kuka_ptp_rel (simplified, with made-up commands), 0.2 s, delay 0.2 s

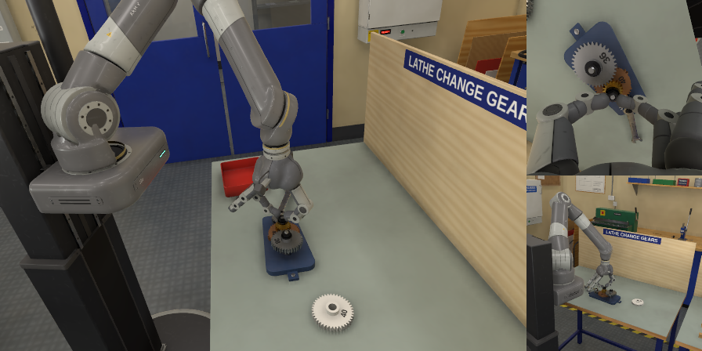R joints -58 47 -58 130 53 50 142, 457 50 82, 0 0 -100, -92 39 0, 10, tips 0 -20 158, 30 124 157, 0 13 160, -30 121 160. Torso joints 860. Base. Camera 544 -642 619, -15 85 -51, 99 12 -9

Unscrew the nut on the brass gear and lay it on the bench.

PTP_REL {A1 4.60, A2 -3.70, A3 5.53, A4 -0.16, A5 -4.27, A6 -4.70, A7 -20.10}
GRIP(0.0)
SET_thumb({thumb_x 0.0, thumb_y 1.5, thumb_z -1.1})
SET_index({index_x 0.0, index_y -5.5, index_z 3.8})
SET_ring({ring_x 0.0, ring_y -4.0, ring_z 3.0})
